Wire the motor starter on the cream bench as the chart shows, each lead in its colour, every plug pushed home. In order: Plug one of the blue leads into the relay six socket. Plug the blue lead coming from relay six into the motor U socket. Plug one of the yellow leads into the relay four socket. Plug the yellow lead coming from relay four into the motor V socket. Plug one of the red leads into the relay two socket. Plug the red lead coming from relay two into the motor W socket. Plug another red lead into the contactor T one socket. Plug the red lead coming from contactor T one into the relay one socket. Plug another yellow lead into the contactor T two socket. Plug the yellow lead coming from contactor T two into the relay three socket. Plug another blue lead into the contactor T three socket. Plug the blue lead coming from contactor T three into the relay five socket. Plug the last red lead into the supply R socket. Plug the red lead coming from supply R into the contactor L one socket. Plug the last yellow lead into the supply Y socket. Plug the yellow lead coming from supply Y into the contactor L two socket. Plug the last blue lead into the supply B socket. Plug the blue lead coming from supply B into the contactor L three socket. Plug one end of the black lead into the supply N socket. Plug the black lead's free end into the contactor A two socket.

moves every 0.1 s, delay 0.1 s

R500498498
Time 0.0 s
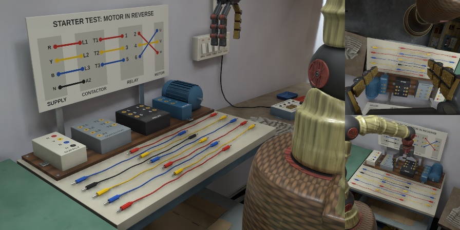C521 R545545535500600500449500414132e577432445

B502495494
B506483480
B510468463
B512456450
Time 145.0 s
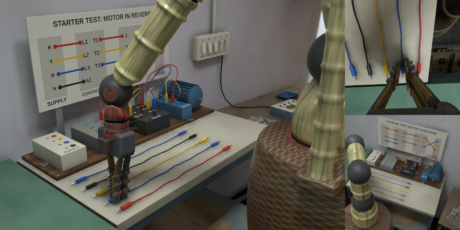C521 R465630461495600494573499432011e538483457

hold
hold
hold
R502486500
R502471501501499499500
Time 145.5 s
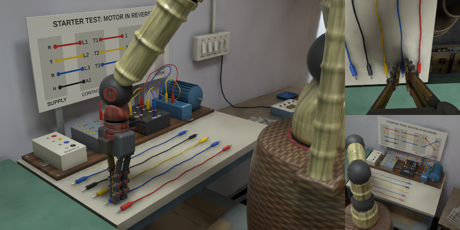C521 R465630461495600494573500432011e538483457

R501457506506496495500
R501453513511491490500
R500459524515487487500
R501469534518484486500
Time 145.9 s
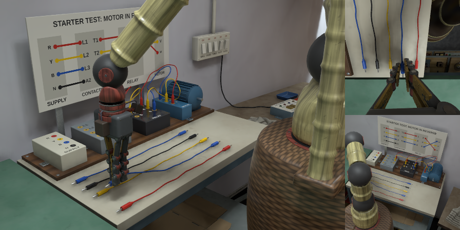C521 R465616464501600502578500437011e541476455

R502478537519480488500
R502483536520478490500
R503486534522477491500
R503488533523476493500
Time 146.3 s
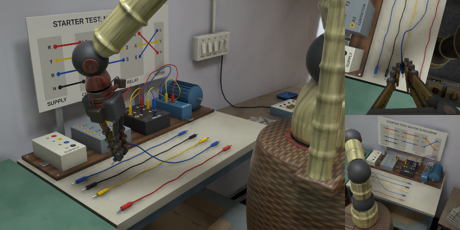C521 R465606478514595529592498460011e538474453

R504491533524477495500
R505492533525478497500
R506492534526478499500
R506493535526479501500
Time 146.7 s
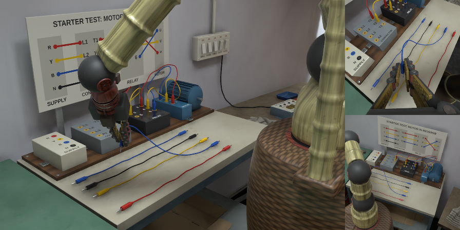C521 R466603492507578562600498492011e539476450

R506494537526480503500
R506494539525480505500
R505494542524481506500
R503495545523482507500
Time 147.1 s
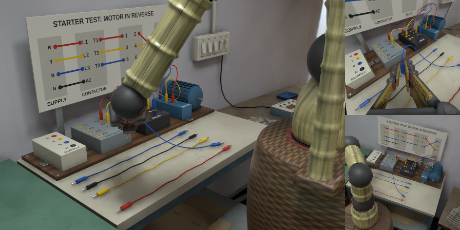C521 R468601508483551584598498521011e544482450

R499495549521484508500
R494495551518486509500
R487496550514485509500
R480498546510482508500
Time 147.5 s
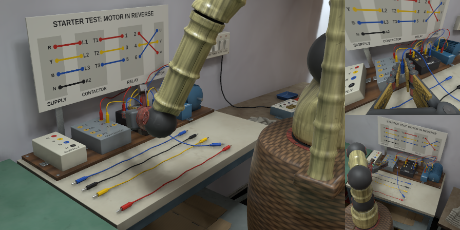C521 R467599529460523589591498542011e546492459

R478500538506483506500
R479503529504486504500
R483506520502491502500
R489509513
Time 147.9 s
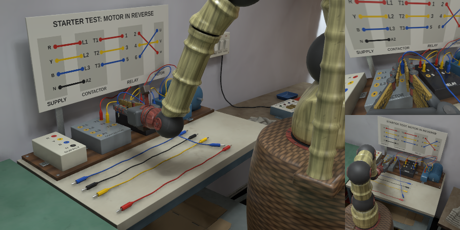C521 R458600546439509579579501561011e544500472

R495510506
R499510502
R502506500
Re467491515
